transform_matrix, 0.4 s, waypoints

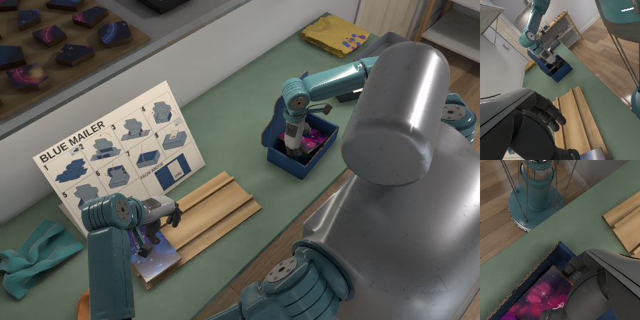R 428 -293 870, 5 -66 -75, -14 73 -66, 47, tips 15 18 124, 21 83 125, 4 77 126. L 418 252 997, 0 0 -100, -17 98 0, 41, tips 15 -19 124, 21 -74 125, 4 -74 125. Base. Camera -47 488 1856, 44 -46 -77, -71 -70 1
right matrix: -0.989 -0.137 0.053 0.428 -0.137 0.734 -0.665 -0.293 0.052 -0.665 -0.745 0.870; gripper: 0.047; thumb: 0.015 0.018 0.124; index: 0.021 0.083 0.125; middle: 0.004 0.077 0.126
left matrix: -0.985 -0.175 -0.002 0.418 -0.175 0.985 0.000 0.252 0.002 0.000 -1.000 0.997; gripper: 0.041; thumb: 0.015 -0.019 0.124; index: 0.021 -0.074 0.125; middle: 0.004 -0.074 0.125
base: 0.000 0.000 0.000

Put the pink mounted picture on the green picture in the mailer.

right matrix: -0.989 -0.138 0.045 0.428 -0.137 0.788 -0.600 -0.295 0.047 -0.600 -0.799 0.867; gripper: 0.096; thumb: 0.015 -0.010 0.124; index: 0.021 0.104 0.125; middle: 0.005 0.109 0.124
left matrix: -0.985 -0.175 -0.002 0.419 -0.175 0.985 -0.001 0.252 0.002 -0.001 -1.000 0.997; gripper: 0.040; index: 0.021 -0.075 0.125; middle: 0.004 -0.073 0.125
